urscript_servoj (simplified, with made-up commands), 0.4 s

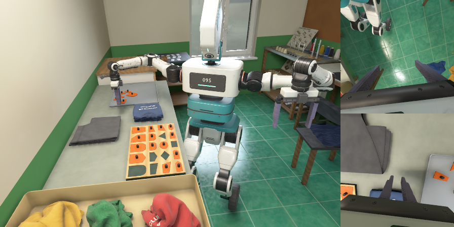R joints 83 129 -81 103 -84 92 38, 133 -639 882, 0 1 -100, -89 -45 -1, 27. L joints 162 84 -131 113 -72 115 -129, 320 430 1014, 0 0 -100, -35 94 0, 128. Torso joints 276. Base. Camera 1298 320 1529, -80 -39 -46, -41 91 -4
right: servoj([1.4462, 2.2591, -1.4102, 1.8046, -1.4714, 1.6133, 0.6570])
right: rq_move(200)
left: servoj([2.8208, 1.4670, -2.2950, 1.9649, -1.2552, 2.0072, -2.2562])
left: rq_move(0)
set_torso([0.276])
set_base([0.000, 0.000, 0.0000])

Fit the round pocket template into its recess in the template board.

right: servoj([1.4721, 2.4038, -1.4506, 1.5872, -1.4966, 1.6239, 0.2926])
left: servoj([2.8207, 1.4657, -2.2950, 1.9643, -1.2548, 2.0069, -2.2565])
set_base([0.000, 0.000, -0.0001])
